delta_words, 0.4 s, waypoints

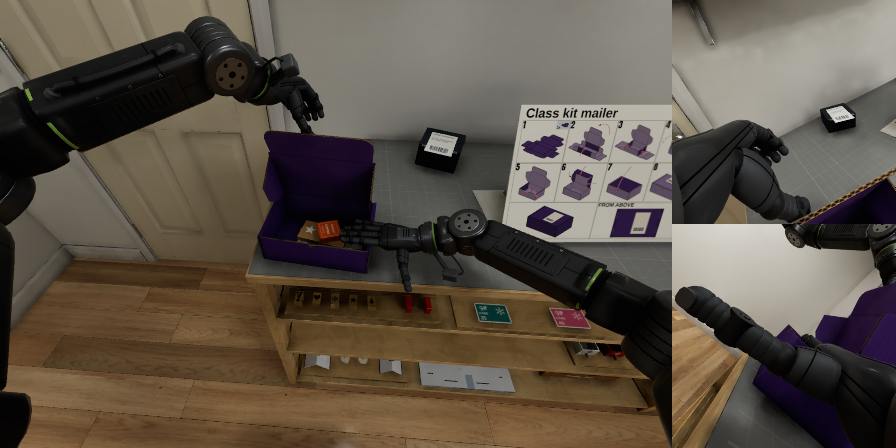R 81 515 389, -47 88 11, -87 -48 14, 81, tips 102 1 26, 24 127 73, 3 130 84, -15 122 81, -35 106 68. L -40 259 505, 45 89 4, -17 13 -98, 51, tips 13 -8 105, 18 -72 105, 3 -72 105, -10 -73 102, -23 -74 92. Base. Head 6 46. Camera 530, 0 72 69, 100 0 0

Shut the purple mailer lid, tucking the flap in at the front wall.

R down 10 near 1 tipnear 1t500499501i496485517m501502497r501498502l503493508 L left 12 down 37 near 65 tipaway 6 tipright 1 open 3t499503499i500501500m500500500r500500500l500500500 B500500500
